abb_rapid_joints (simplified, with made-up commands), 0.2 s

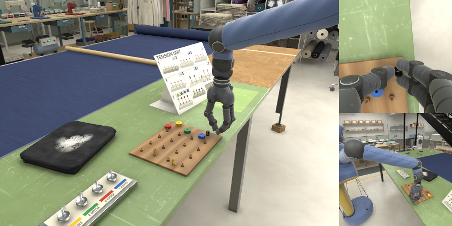R joints -11 112 -17 80 -65 25 -72, 513 -955 903, -1 0 -100, -92 39 1, 1, tips 0 -12 177, 15 10 178, -15 13 179. Torso joints 617. Base. Camera 358 16 1422, 31 -85 -43, -94 -35 0
MoveAbsJ [-11.3,111.8,-17.3,80.3,-64.5,25.4,-72.2], v10, fine, tool0;
g_MoveTo 0.7;
Set_thumb [0.0,-12.0,176.8];
Set_index [15.2,9.9,177.8];
Set_middle [-15.2,12.6,178.5];
Set_torso [616.8];
Set_base [0.0,0.0,0.0];

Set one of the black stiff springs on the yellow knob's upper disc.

MoveAbsJ [-9.4,113.7,-16.8,82.4,-66.0,26.5,-71.2], v200, fine, tool0;
g_MoveTo 0.1;
Set_thumb [0.0,-10.5,176.1];
Set_index [15.2,9.2,177.6];
Set_middle [-15.2,10.2,178.1];
Set_base [0.0,-0.1,0.0];
